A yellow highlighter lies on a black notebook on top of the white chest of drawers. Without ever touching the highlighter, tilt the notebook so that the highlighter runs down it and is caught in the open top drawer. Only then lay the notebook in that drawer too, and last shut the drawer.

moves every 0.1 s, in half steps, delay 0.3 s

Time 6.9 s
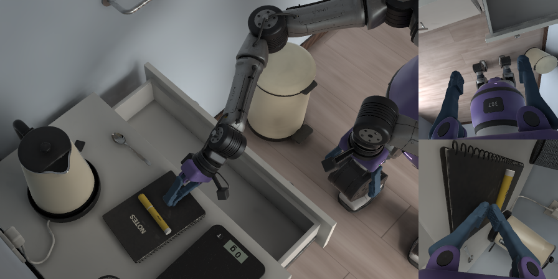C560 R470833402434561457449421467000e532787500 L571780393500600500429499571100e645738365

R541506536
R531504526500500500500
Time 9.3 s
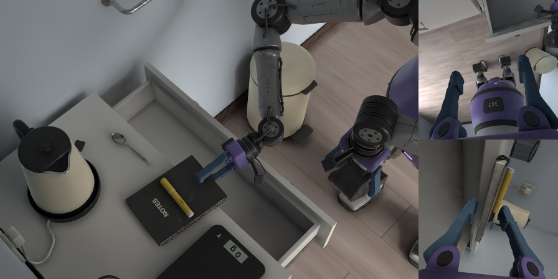C560 R488837417418524448480403487032e537798521 L571780393500600500429500571100e645738365

R500500500
hold
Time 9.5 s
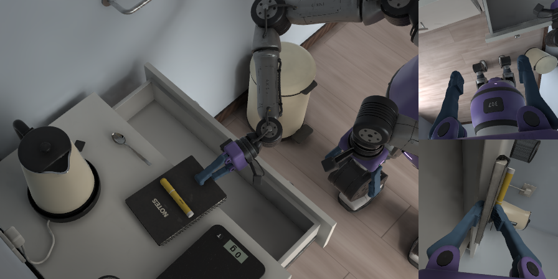C560 R488837416418524448480403487013e537798521 L571780393500600500429500571100e645738365

hold
R514496506500504500500
R531494514500508500500
R548492523499510501500e501500507
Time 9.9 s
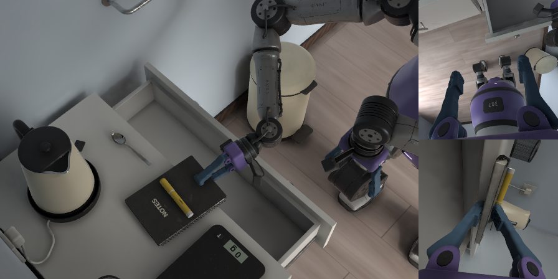C560 R488837416418524448480403487012e537798521 L571780393500600500429500571100e645738365

R561494530499512504500
R575492542497514508500
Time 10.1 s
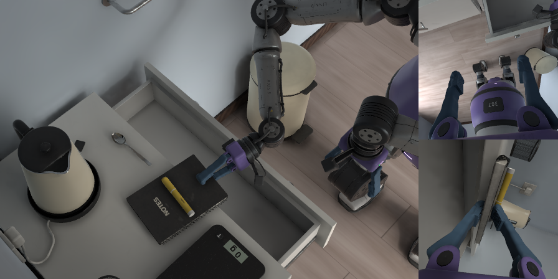C560 R490837417417524450480403488012e537799521 L571780393500600500429500571100e645738365

R583492553494516511500
R579492566493516515500
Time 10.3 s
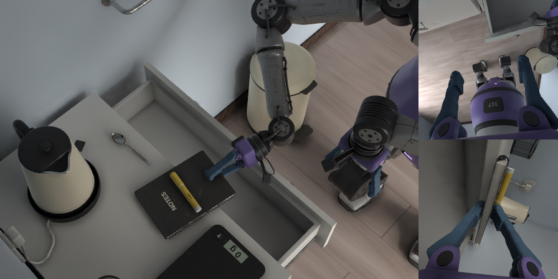C560 R496836420415523453480403489012e537799522 L571780393500600500429500571100e645738365

R567490574491514523500e513516521
R554490575490514527500
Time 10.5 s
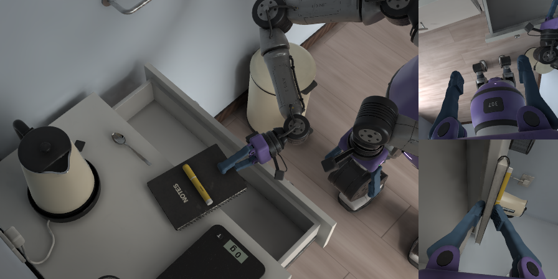C560 R504835425411520458483402491012e538800523 L571780393500600500429500571100e645738365

R545490574490516530500
R540492564491516525500
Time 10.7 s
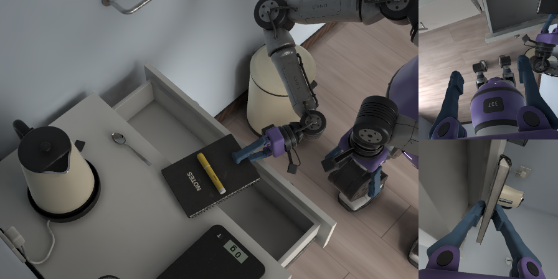C560 R513835433408513462488401494012e539803526 L571780393500600500429500571100e645738365

R538492547494512517500
R534490531500508500500
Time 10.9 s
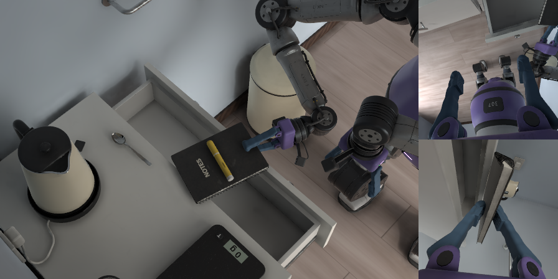C560 R518834441406503467497400498012e541804528 L571780393500600500429500571100e645738365

R525490523504506487500
R511488511507504476500
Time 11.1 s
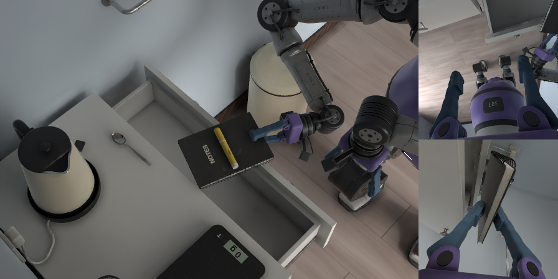C560 R523833448404495473505400500012e543807530 L571780393500600500429500571100e645738365

R499488501510502470500
R487484496512502469500e487466507
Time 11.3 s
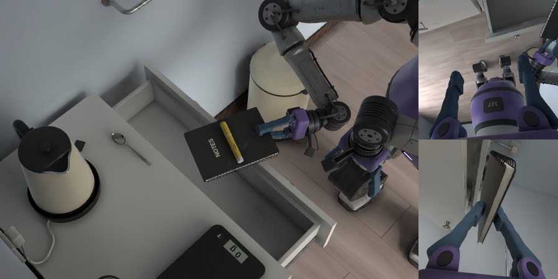C560 R526832451403498475502400499012e543808531 L571780393500600500429500571100e645738365

R486486494509500472500e487464507
R490490496503500483500
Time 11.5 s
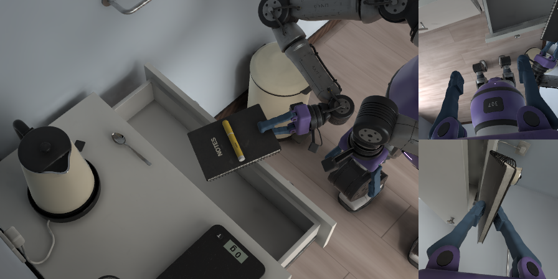C560 R527831452403510476491401495012e543806532 L571780393500600500429500571100e645738365

R497496497500500497500
R500496500
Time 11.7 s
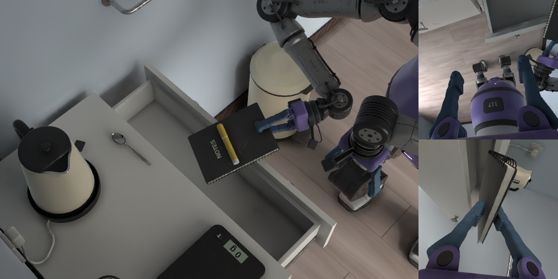C560 R526830451405523478478403491012e542803533 L571780393500600500430500571100e645738365

hold
R500498500
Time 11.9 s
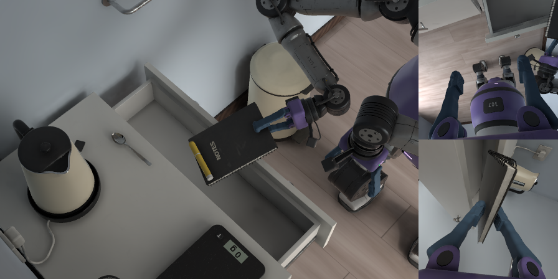C560 R525829451407529478473404490012e541800534 L571780393500600500429500571100e645737365

hold
hold
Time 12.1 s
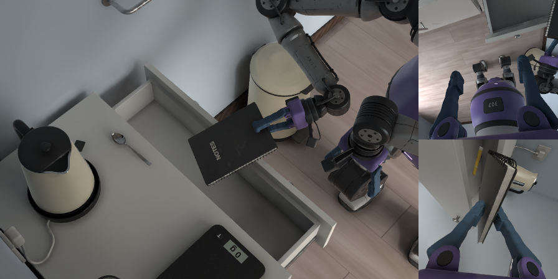C560 R525829451407528478474404490012e541800534 L571780393500600500429500571100e645738365

hold
hold
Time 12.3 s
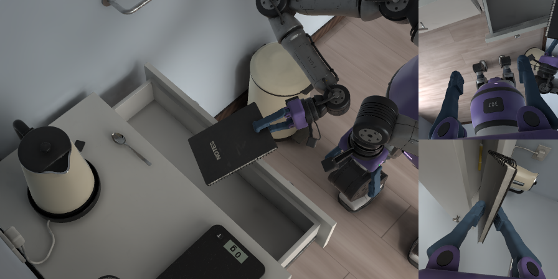C560 R525829451407528478474404490012e541800534 L571780393500600500429500571100e645737365

hold
R496502482501494499500
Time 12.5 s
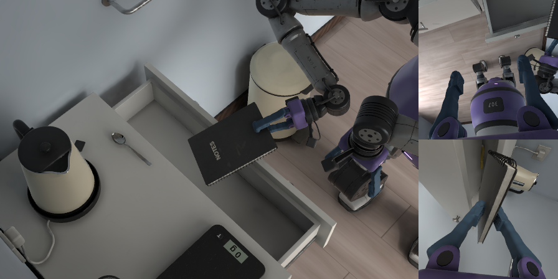C560 R525829451407528478474404490012e541800534 L571780393500600500429500571100e645737365

R490508459504488493500
R485512436507482490500
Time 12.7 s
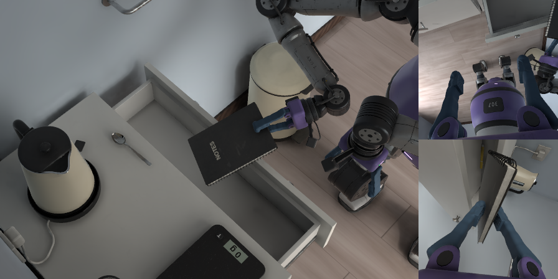C560 R525829451407528478474404490012e541800534 L571780393500600500429500571100e645737365

R481514421509478489500
R478516418507478487500
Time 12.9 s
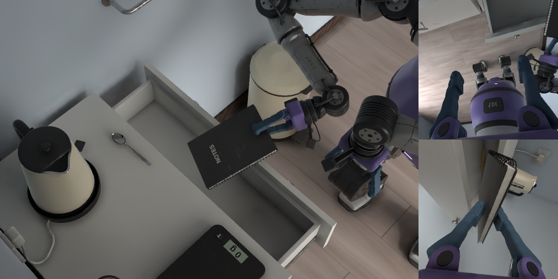C560 R524830448408530475472405488012e541800533 L571780393500600500429500571100e645737365

R477520419506478489500
R474524422506480492500
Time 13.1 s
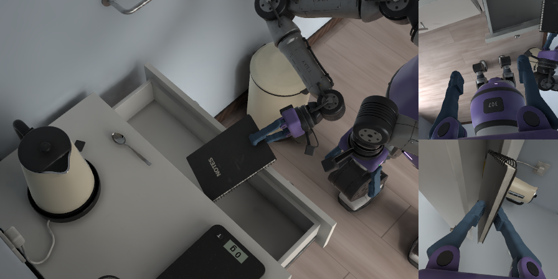C560 R522832440412536470468407482012e540800531 L571780393500600500429500571100e645737365

R471530425506484492500
R467536429504488493500e492504455
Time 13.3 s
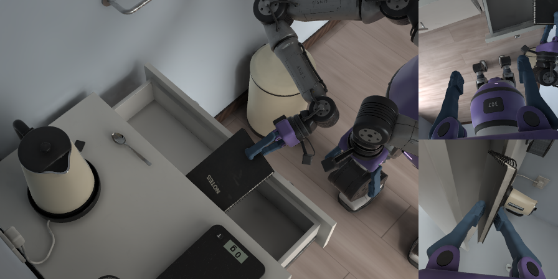C560 R519834431417542464465409477012e539800527 L571780393500600500429500571100e645737365

R465538436501490496500
R468534445500492497500
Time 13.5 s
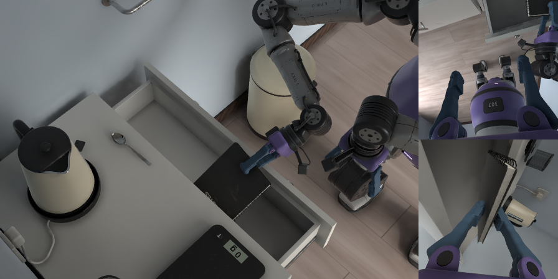C560 R516837422421546459463412472012e538801523 L571780393500600500429500571100e645737365

R474532456504494496509
R485538476510496487500
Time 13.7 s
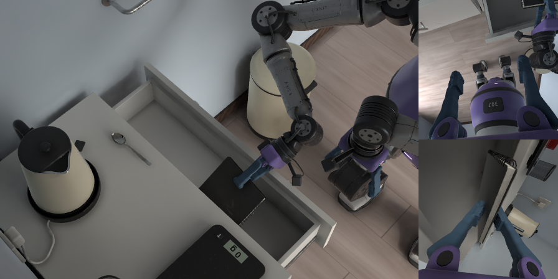C560 R512842415424549457462413469012e537801517 L571780393500600500429500571100e645738365

R494550494514500478511
R499558501520502472500
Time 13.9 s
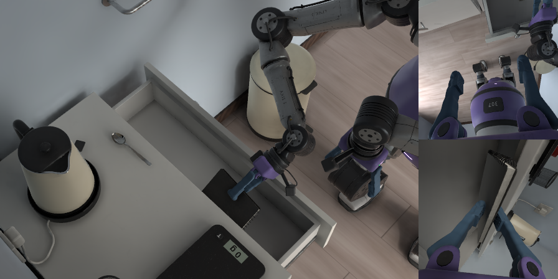C560 R509846409426551455461414467012e537803513 L571780393500600500429500571100e645738365

R499552499520500475509
R500548500520500478500
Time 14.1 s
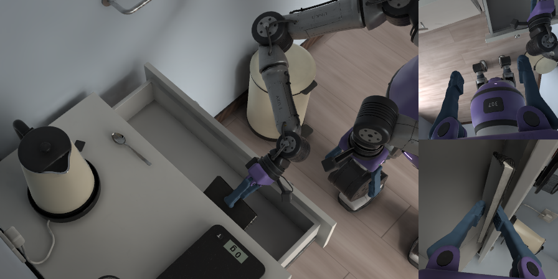C560 R508850407430557457456418463017e537803509 L571780393500600500429500571100e645738365

R501548501519500479505
R500544500516500479500
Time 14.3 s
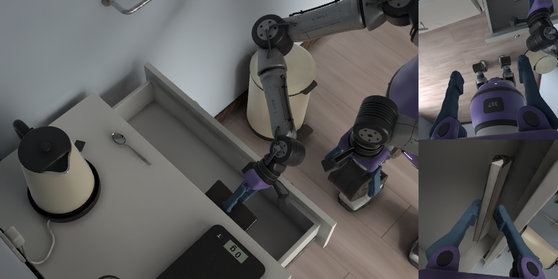C560 R507856407436567462448426457028e537804507 L571780393500600500429500571100e645738365

R500536500514500483503
R501526501511500486500
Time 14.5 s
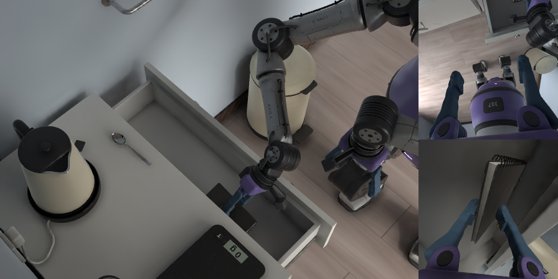C560 R507862407442575467442434452037e537804504 L571780393500600500429500571100e645738365

R507518504509500489507
R514508511509500489500
